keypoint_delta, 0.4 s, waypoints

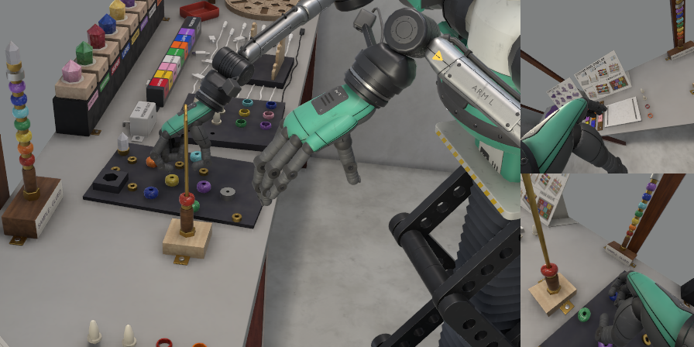R -115 879 1339, 5 94 -34, -98 -1 -18, 20, tips 16 22 107, 17 71 108, 6 43 73, -10 41 63, -21 39 57. L 79 576 868, 0 100 0, 97 0 23, 96, tips 15 12 123, 21 -106 124, 4 -106 125, -13 -107 122, -28 -104 102. Base. Camera 1751, 2 55 84, 100 -4 0

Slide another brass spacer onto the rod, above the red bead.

R481542660506499502497500500t500501500i500500500m500500502r500499503l500500502 L500500500 B500500500
